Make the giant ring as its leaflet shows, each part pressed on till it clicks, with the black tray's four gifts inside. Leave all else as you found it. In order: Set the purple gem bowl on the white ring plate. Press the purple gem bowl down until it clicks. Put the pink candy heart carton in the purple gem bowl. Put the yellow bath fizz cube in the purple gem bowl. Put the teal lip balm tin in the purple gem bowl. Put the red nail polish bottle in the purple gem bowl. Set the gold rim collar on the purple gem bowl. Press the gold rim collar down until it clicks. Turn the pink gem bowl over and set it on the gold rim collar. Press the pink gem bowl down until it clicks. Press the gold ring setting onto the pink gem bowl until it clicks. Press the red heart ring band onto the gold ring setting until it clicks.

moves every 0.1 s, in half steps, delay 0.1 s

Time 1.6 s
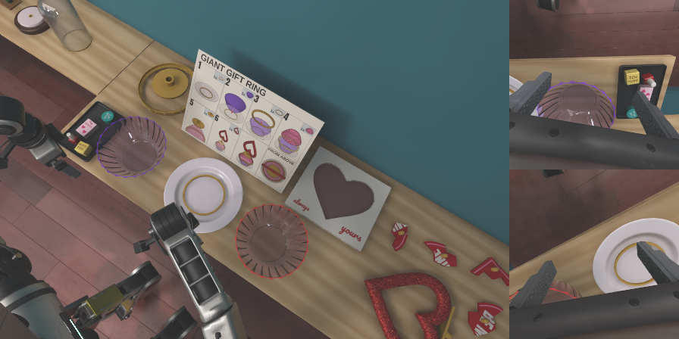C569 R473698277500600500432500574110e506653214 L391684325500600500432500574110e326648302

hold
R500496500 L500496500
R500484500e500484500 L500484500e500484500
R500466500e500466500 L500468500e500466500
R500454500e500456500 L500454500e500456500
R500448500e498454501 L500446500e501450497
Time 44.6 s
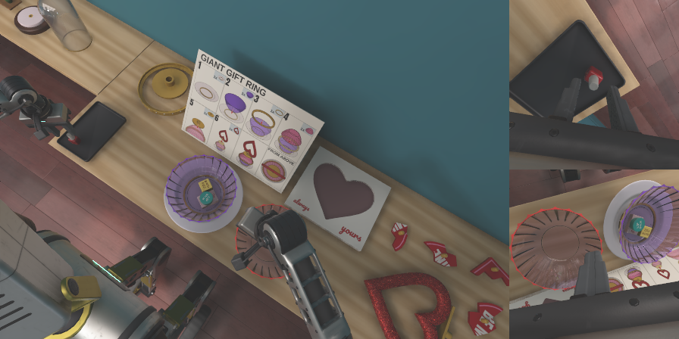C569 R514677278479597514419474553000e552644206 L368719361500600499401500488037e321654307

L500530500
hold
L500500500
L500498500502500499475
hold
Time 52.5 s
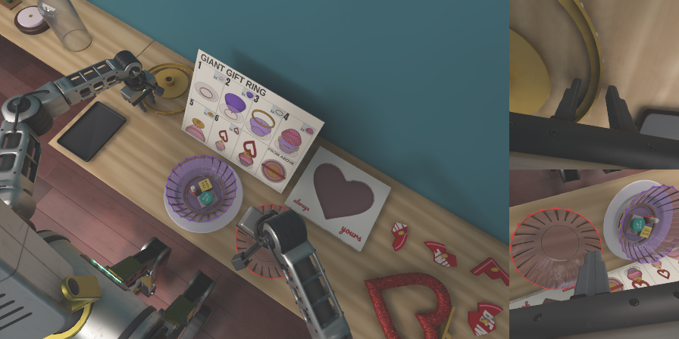C569 R515677278479597514419474553000e552645206 L424731397500600500439500421034e375664345

hold
L500500500
L500500500500500500466
hold
hold
hold
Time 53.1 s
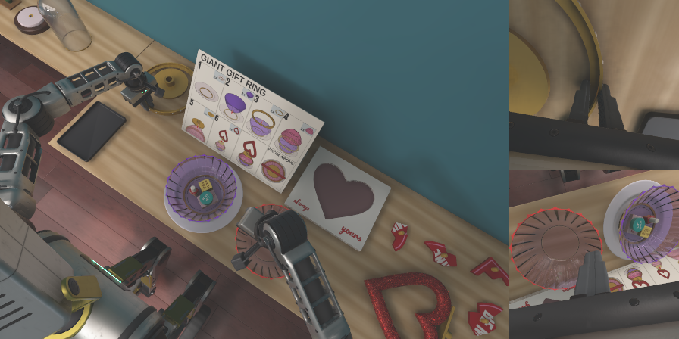C569 R515677278479597514419474553000e552645206 L424731397500600500438500421012e375664345

hold
hold
L500470500
L498438497
L488420482499504498500
L470424462499510498500
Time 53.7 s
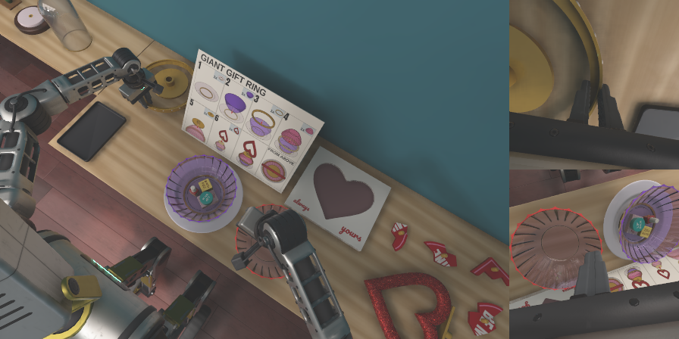C569 R515677278479597514419474553000e552645206 L424722397500600500438500422012e372660345

L453442444500514500500
L442462429498518501500
L438470422498520501500
L441472418498520501500
L448472415498520501500
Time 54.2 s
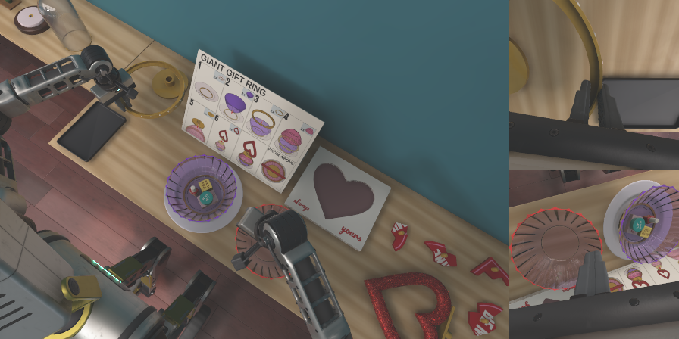C569 R514677278479597514419474553000e552645206 L410709379500600501427500432012e349656336

L459472411497522499500
L485476408499526498500
L508482408500530500500
L534486413498532501500
L554490420498534501500e523492517
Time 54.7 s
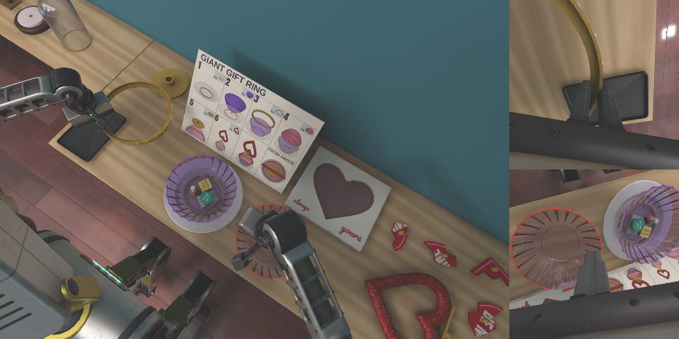C569 R514677278479597514419474553000e552645206 L405703355500600501413501451012e338655329

L569496427498534501500e543490531
L579498433499530498500
L584500437499528498500
L586500441499528498500
L584502442500528500500
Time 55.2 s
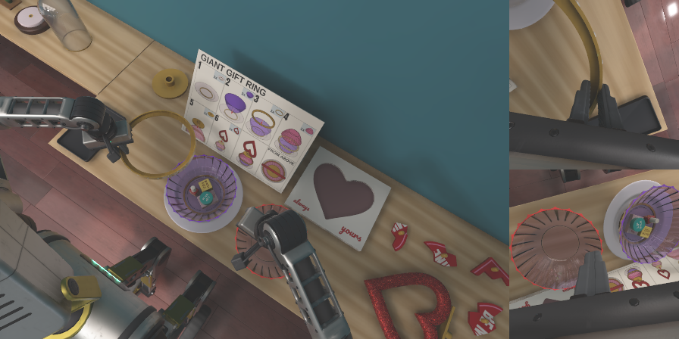C569 R514677278479597514419474553000e552645206 L425702336500600500402500479012e356653340

L584500442500526500500
L587500442499526498500e604490527
L583504444499526498500
L570508454499518498500
L551512465
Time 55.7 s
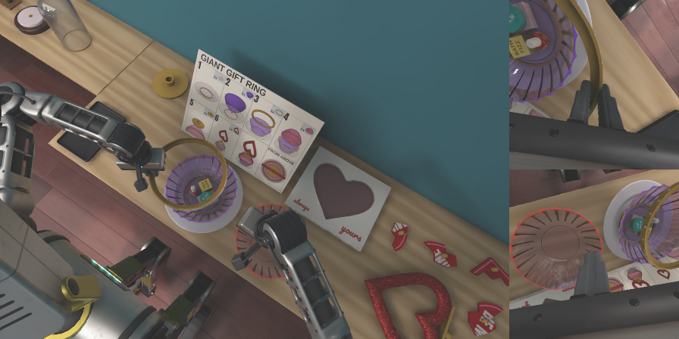C569 R515677278479597514419474553000e552645206 L448702320500600500400500504012e383652347

L528510480
L508504493500500500500
hold
hold
hold
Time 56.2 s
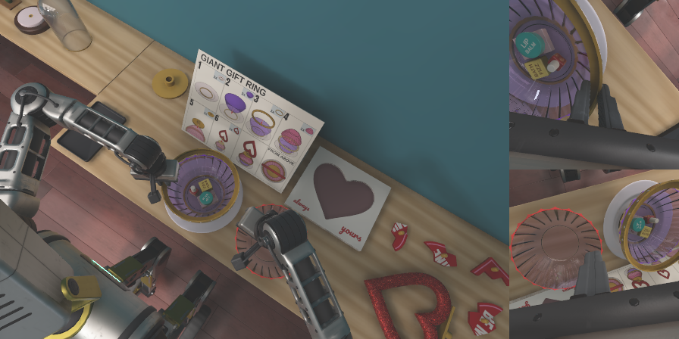C569 R515677278479597514419474553000e552645206 L453704317500600500400500505012e388653347

hold
R494512526496508497500 L500508500501500497500
R489526554492518493500 L500518500503500496500
R485534575490524490500 L501522502
R483538580489528488500 L500520500502500499500
R482540583489530488500 L499516498
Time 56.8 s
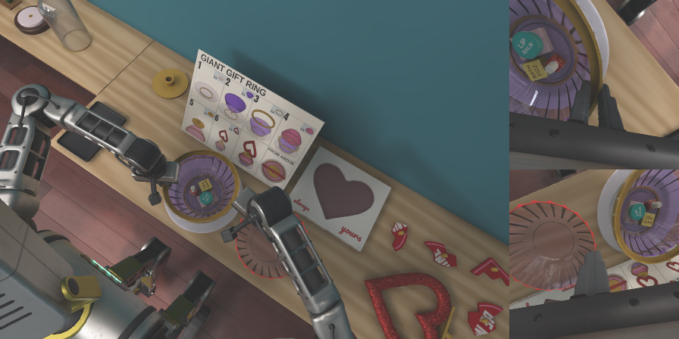C569 R512684292487599510428484567000e551643224 L453708317501600501400501505012e387655347

R481540586488530486500e467488605 L499512498
R484540582488530486500e462490597 L500510500
R485544572489528488500 L500508500
R489560554493518492500
R493570536497510495500
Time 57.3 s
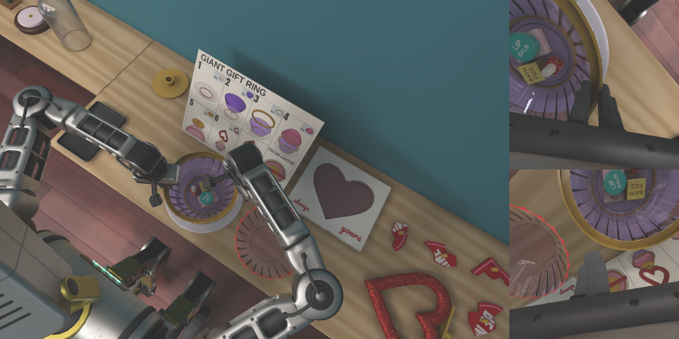C569 R507696312499600500446499584000e542644248 L453710317502600501400502505012e387656347

R498558517
R498538505
R500524500
R500516500
hold
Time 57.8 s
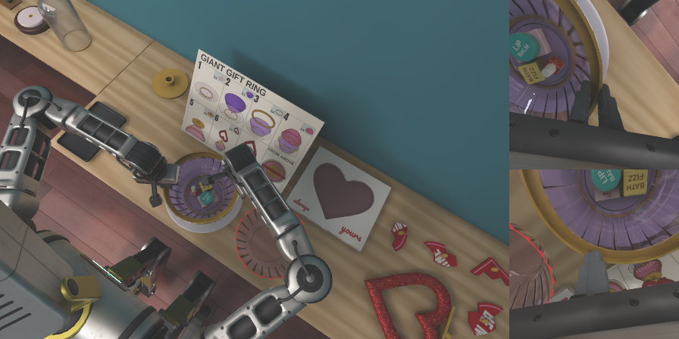C569 R507706315500600500447500585000e541648251 L453710317502600501400502505012e387656347

hold
R502504499
hold
R502506499
R502510499 L500508500
R502514499 L500512500
R502518499 L500516500
R501520497498500501500 L500520500
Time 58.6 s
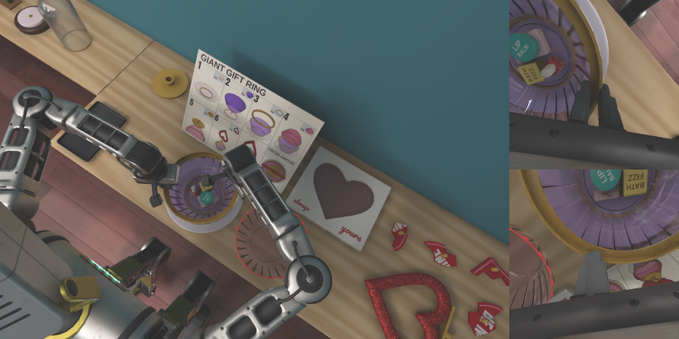C569 R507707315500600501447499585000e541649251 L453710316502600501400502505012e387656347

R501522497
hold
hold
R501516497 L501514502501502502522
R501510497 L501508502
R501504497 L501500502
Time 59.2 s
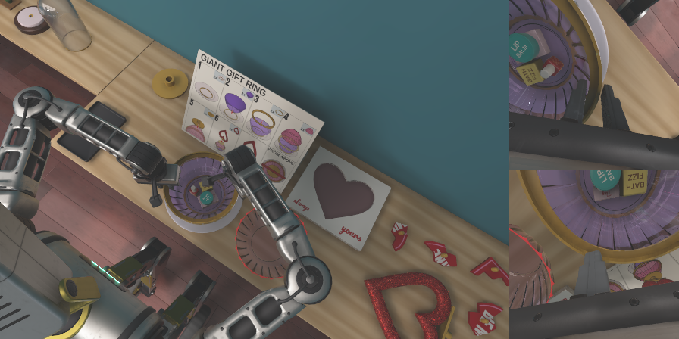C569 R507707315500600501447499585000e541649251 L453712317501600501400501506034e387657347

R499494498 L500482500502500499500
R501468497 L500458500
R506442494501502502540 L502438499500498500540
R523442476499514507540 L517430493496492497540
R539456455498526513540 L534438483491482496540
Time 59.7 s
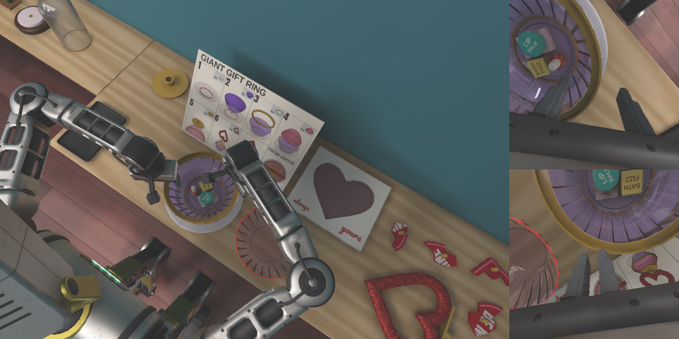C569 R509697312498600500451499587040e542645247 L455699316503600500400503503074e389651347

R554476440501534518540e539494419 L556462473484468493536
R561492434502538520540 L573484466479460491500
R564500430500540521530 L579496465476456490500
R564502430498540522500 L581500464477454488500
R562500431499540519500 L583500463477454488500
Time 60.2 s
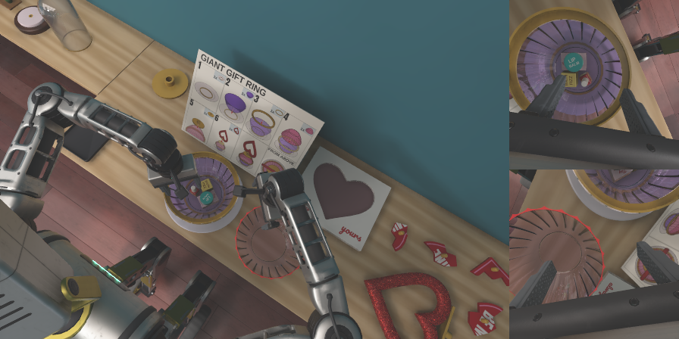C569 R525694294480598505486492599110e552647222 L473694307514598485406508466099e401652345

R563498433499540519500 L583498465477454488500e543506490
R563500433500540521500e501512408 L583498465477454488500e543506490
R565500432500540521500 L582498466478454489500
R565498432499540519500 L582498466477454488500
R566500433497540520500 L579502470478456489500
